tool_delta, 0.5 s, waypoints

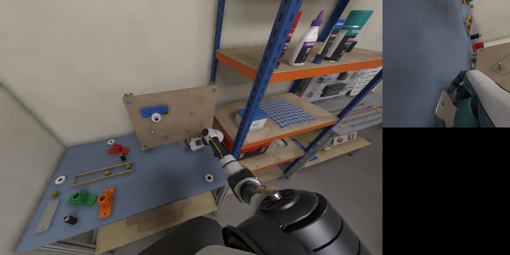R 17 717 568, -15 86 48, -95 0 -30, 35, tips 16 13 111, 16 81 112, 6 44 75, -10 40 66, -22 40 59. Base. Head -30 42. Camera 1544, 0 67 74, 100 0 0

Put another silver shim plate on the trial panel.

R502500503500500500501t500499500i500500500m500500500r500500500l500500500 B500500500
